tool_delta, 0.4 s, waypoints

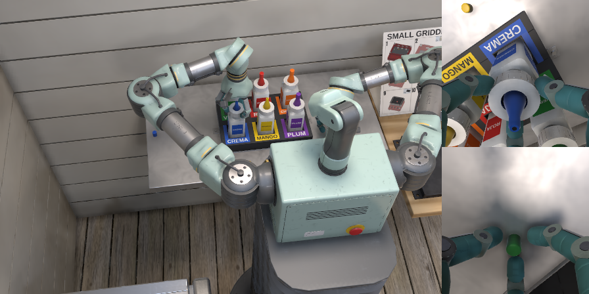R 332 1480 1107, -2 100 5, -98 -1 -22, 29, tips 0 -23 146, 19 11 146, -19 12 147. L 23 1335 1104, 0 100 0, -100 0 -8, 41, tips 0 29 146, 27 -15 146, -22 -13 146. Base. Camera 1497, -2 81 58, 100 2 0

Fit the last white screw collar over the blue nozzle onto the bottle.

R500500500500500500501t500500500i501501500m500500500 L500502507499500406485t500482493i479514490m519511491 B500500500
